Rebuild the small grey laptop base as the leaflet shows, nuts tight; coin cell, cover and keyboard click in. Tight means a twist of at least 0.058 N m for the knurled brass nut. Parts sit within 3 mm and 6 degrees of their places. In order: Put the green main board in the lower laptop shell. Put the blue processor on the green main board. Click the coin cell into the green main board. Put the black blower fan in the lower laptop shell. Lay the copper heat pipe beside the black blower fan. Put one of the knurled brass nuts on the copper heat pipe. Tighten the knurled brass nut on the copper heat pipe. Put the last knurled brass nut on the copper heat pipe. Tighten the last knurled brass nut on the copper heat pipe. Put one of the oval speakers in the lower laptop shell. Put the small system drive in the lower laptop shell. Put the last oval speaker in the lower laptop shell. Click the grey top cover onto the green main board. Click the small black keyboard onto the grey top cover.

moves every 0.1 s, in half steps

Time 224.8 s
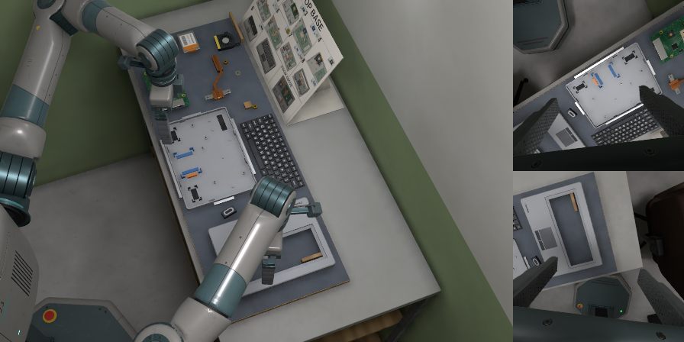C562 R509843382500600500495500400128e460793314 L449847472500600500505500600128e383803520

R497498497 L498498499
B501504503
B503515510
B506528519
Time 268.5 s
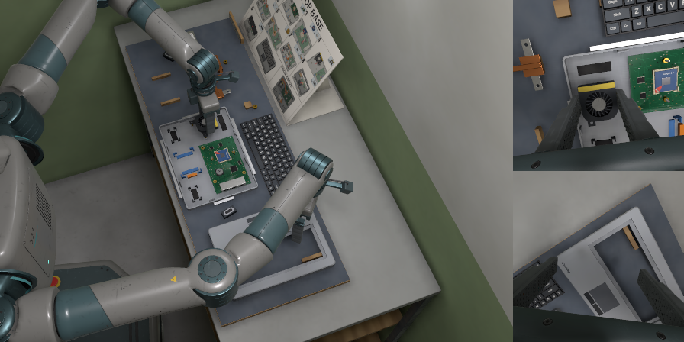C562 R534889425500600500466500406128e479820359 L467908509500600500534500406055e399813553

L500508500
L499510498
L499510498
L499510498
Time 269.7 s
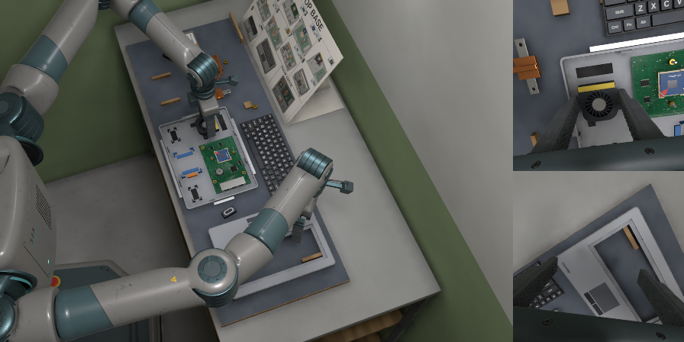C562 R534889425500600500465500406128e479820359 L467913509501600500534500406062e400815553

hold
hold
L499478496
L499458498500498500500
L502442506500486500500e490480503
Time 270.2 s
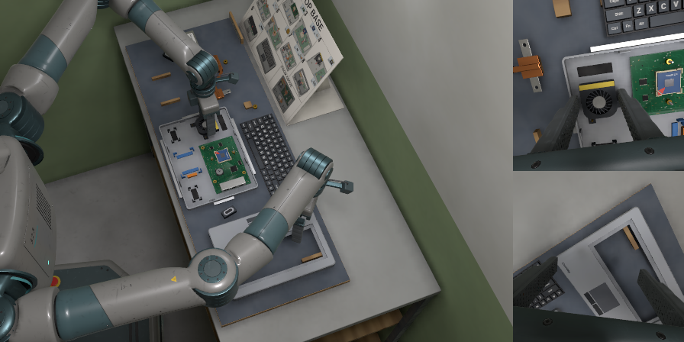C562 R534890425500600500466500406128e479820359 L467909509501600500535500406062e399814553

L502442516500470500500e487476504
L504452530500448500500
L508466543500432500495
L510478551500420500500
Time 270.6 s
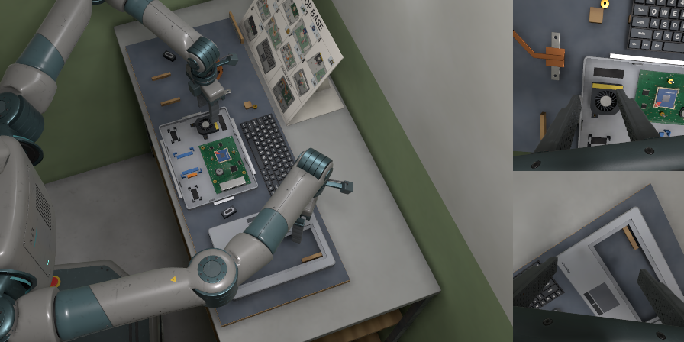C562 R534889425500600500465500406128e479820359 L468902515501600500561499421057e396811554

L512486551500416500496
L510492549500414500500
L510496549500414500497e498500501
L510498549502414499500e500498500
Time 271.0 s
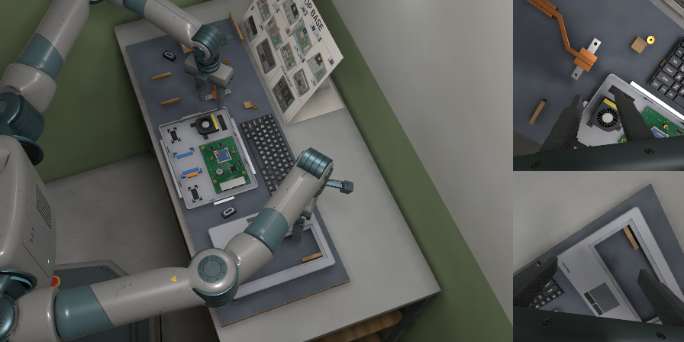C562 R534889425500600500466500406128e479820359 L470901522501600500589499454049e393812555

L510498551502414499497e502500499
L510502551501416502500e504502499
L510508551500418500500e506504498
L509514547500424500500
